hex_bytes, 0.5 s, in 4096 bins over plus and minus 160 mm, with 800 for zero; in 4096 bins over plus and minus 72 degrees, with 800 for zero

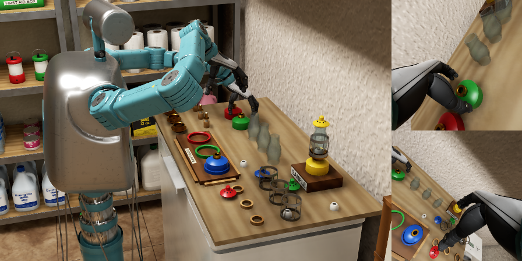R 81 611 1557, 0 100 0, 97 0 26, 96, tips 15 -12 123, 21 106 124, 4 106 125. L 172 874 1961, 0 100 0, -98 0 19, 79, tips 15 -1 125, 21 -94 126, 4 -96 125. Base. Camera 957, -1 44 90, 100 2 0

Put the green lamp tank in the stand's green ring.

8008008008008008000008008008008008008008008008008027FF96F80080080032980282A7FB7FF81C7FA800851800800800800
